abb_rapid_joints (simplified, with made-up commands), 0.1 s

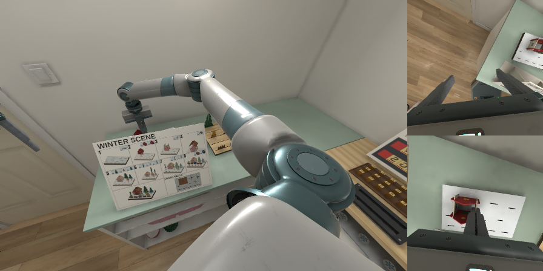R joints 89 30 -100 68 93 -80 58, 744 -253 86, 0 0 -100, -35 -94 0, 2. L joints 104 27 -90 80 101 -99 58, 684 161 308, 0 0 -100, 9 -100 -1, 128. Torso joints 705. Base. Head -47 44. Camera 113 -60 634, 49 -53 -70, -73 -68 0
T_ROB_R: MoveAbsJ [88.7,30.5,-100.0,68.2,92.6,-79.5,57.9], v10, fine, tool0;
T_ROB_R: g_MoveTo 1.8;
T_ROB_L: MoveAbsJ [103.8,27.3,-90.0,79.9,100.9,-98.5,58.4], v10, fine, tool0;
T_ROB_L: g_MoveTo 128.0;
Set_torso [705.4];
Set_base [0.0,0.0,0.0];
Set_head [-47.1,44.1];

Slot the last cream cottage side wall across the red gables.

T_ROB_R: MoveAbsJ [88.4,30.3,-100.0,67.8,92.5,-79.2,57.8], v20, fine, tool0;
T_ROB_R: g_MoveTo 0.0;
Set_head [-47.0,44.0];
